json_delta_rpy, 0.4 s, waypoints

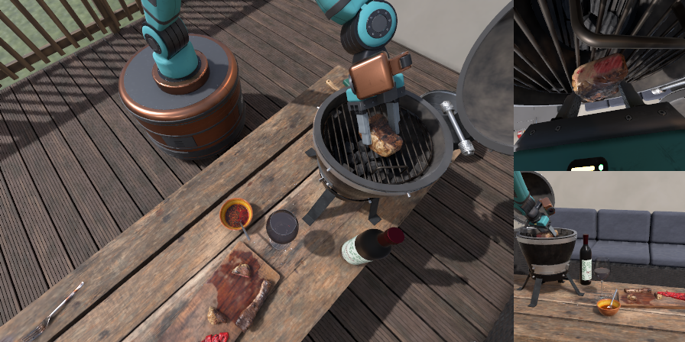R 937 99 334, 66 -26 -71, 36 93 0, 63. Camera 997 -310 794, -37 26 -89, 67 74 -6

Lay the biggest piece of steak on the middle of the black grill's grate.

{"arm": {"position": {"x": -0.6, "y": 0.7, "z": -2.4}, "grip": 0.55}}
